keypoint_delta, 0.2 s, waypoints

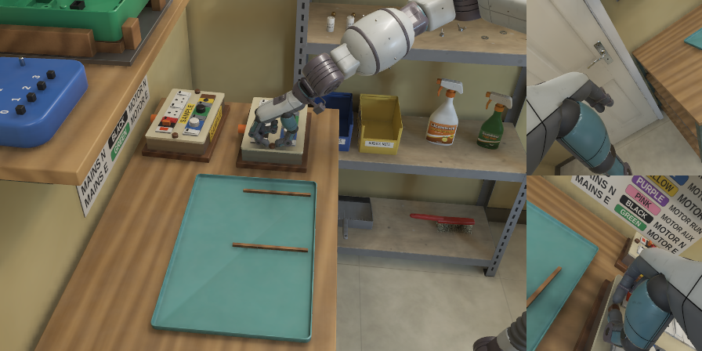R 27 880 1222, -5 100 2, -99 -5 12, 5, tips 24 39 133, 27 73 136, 8 56 79. L 148 662 210, 0 100 0, 99 0 -12, 119, tips 21 14 152, 30 -130 154, 6 -130 154. Base. Camera 953, 0 63 78, 100 -1 0

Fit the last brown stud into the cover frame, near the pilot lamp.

R500490500508500499492500501t500494500i499508500m500500507 L500501500500499500500500500
